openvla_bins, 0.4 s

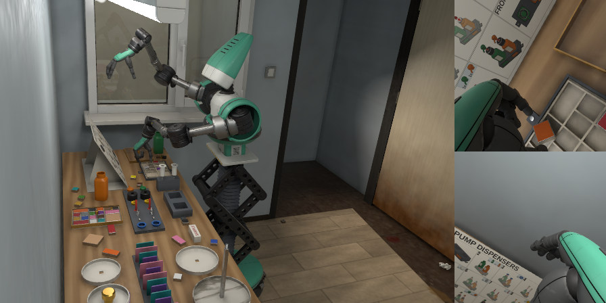R -511 -364 1947, -8 93 36, -94 4 -33, 96, tips 15 -12 123, 21 106 124, 4 106 125, -13 107 122, -28 104 102. L -444 49 2173, 25 93 26, 97 -25 -5, 28, tips 15 -17 124, 15 -77 126, 7 -44 74, -10 -40 66, -21 -39 60. Base. Camera 933, 9 -93 -36

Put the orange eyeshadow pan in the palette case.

128 128 128 128 128 128 255 128 128 128 128 128 128 128 128 128 128 128 128 128 128 128 130 140 130 128 128 128 76 128 128 128 128 128 128 128 128 128 128 128 128 128 128 128 128 128 128
